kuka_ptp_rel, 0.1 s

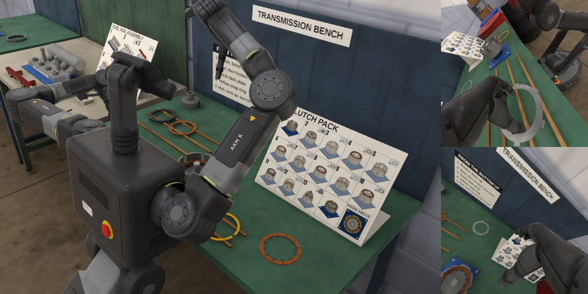R joints 138 6 -78 75 -88 104 -110, 434 48 1272, 0 0 -100, 100 0 0, 96, tips 15 -12 123, 21 106 124, 4 106 125, -13 107 122, -28 104 102. L joints 87 105 -84 101 128 -88 -91, 267 486 915, 0 1 -100, -8 100 1, 46, tips 8 0 125, 16 -81 126, 5 -40 64, -9 -38 59, -21 -38 54. Torso joints 237. Base. Camera -355 -711 1713, 59 60 -55, 72 -69 2

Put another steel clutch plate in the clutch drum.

L: PTP_REL {A1 -0.04, A2 -0.23, A3 1.32, A4 4.02, A5 -0.33, A6 2.38, A7 5.12}
L: GRIP(86.2)
